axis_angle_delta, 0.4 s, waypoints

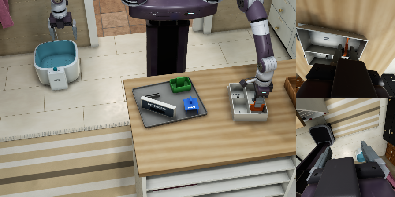R 203 -513 230, 0 0 -100, 0 -100 0, 94. L 548 357 64, 0 0 -100, 100 -8 0, 25. Base. Camera 1766 -180 1361, -70 2 -71, 6 100 -2

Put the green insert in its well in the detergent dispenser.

right position: 0.0 0.0 0.1; rotation: 0.90 -0.43 -0.12 0.1
left position: 0.1 0.0 0.7; rotation: 0.47 -0.37 -0.80 0.6
base: 0.0 0.0 0.0
